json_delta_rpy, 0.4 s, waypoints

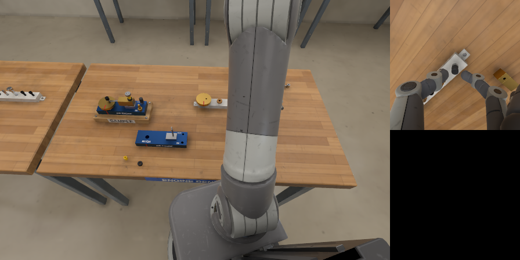R 502 -279 76, 0 0 -100, -93 -37 0, 24, tips 0 -25 176, 30 125 157, 0 22 178, -30 125 157. Base. Camera 6 137 720, 51 -15 -85, -28 -96 0

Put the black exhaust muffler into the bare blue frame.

{"arm": {"position": {"x": -0.3, "y": -0.2, "z": -21.3}, "grip": 0.09, "thumb": {"thumb_x": 0.0, "thumb_y": 4.5, "thumb_z": 0.0}, "index": {"index_x": 0.0, "index_y": 0.5, "index_z": -0.1}, "middle": {"middle_x": 0.0, "middle_y": -4.5, "middle_z": 0.0}, "ring": {"ring_x": 0.0, "ring_y": 0.4, "ring_z": -0.1}}}
